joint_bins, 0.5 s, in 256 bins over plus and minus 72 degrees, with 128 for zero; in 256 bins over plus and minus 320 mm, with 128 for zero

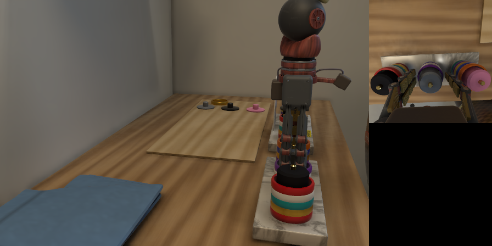R joints -36 16 42 98 0 24 41, 423 285 85, -1 0 -100, -10 -100 0, 84. Torso joints 316. Base. Camera 505 1030 372, 17 -95 -27, -98 -18 -1

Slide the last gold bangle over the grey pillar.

128 122 125 131 128 133 128 162 128 128 128 128
